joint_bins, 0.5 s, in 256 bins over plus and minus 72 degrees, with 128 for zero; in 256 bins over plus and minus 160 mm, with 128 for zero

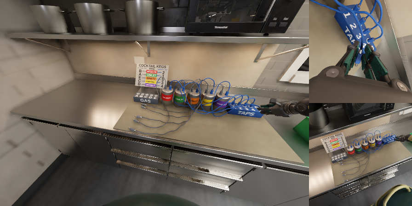R joints 161 52 -14 102 -58 -5 144, 772 -664 145, 74 0 -67, 44 -76 48, 18. Torso joints 660. Base. Camera 137 9 603, 80 11 -60, 13 -99 0

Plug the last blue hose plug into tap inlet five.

131 135 121 131 136 160 138 1 128 128 128 128
